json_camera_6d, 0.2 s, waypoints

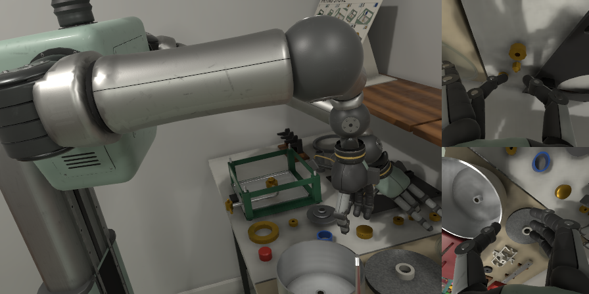R 288 157 784, 15 91 38, 63 -38 67, 49, tips 0 -35 145, 23 32 146, 0 33 146, -23 33 147. L 508 161 963, 64 67 37, -25 -27 93, 24, tips 0 22 145, 23 -99 132, 0 -20 147, -23 -102 129. Base. Camera 1448, -17 -91 -38
{"right": {"position": [0.288, 0.157, 0.784], "rotation": [-0.758, -0.136, 0.638, 0.634, -0.384, 0.671], "gripper": 0.049, "thumb": [0.000, -0.035, 0.145], "index": [0.023, 0.032, 0.146], "middle": [0.000, 0.033, 0.146], "ring": [-0.023, 0.033, 0.147]}, "left": {"position": [0.508, 0.161, 0.963], "rotation": [-0.726, 0.688, 0.009, -0.248, -0.274, 0.929], "gripper": 0.024, "thumb": [0.000, 0.022, 0.145], "index": [0.023, -0.099, 0.132], "middle": [0.000, -0.020, 0.147], "ring": [-0.023, -0.102, 0.129]}, "base": [0.000, 0.000, 0.000]}

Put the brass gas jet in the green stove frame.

{"right": {"position": [0.288, 0.158, 0.783], "rotation": [-0.758, -0.136, 0.638, 0.634, -0.384, 0.671], "gripper": 0.049, "thumb": [0.000, -0.035, 0.145], "index": [0.023, 0.032, 0.147], "middle": [0.000, 0.033, 0.147], "ring": [-0.023, 0.033, 0.147]}, "left": {"position": [0.516, 0.164, 0.964], "rotation": [-0.727, 0.686, 0.004, -0.247, -0.267, 0.932], "gripper": 0.025, "thumb": [0.000, 0.023, 0.145], "index": [0.023, -0.103, 0.129], "middle": [0.000, -0.020, 0.147], "ring": [-0.023, -0.102, 0.130]}, "base": [0.000, 0.000, 0.000]}
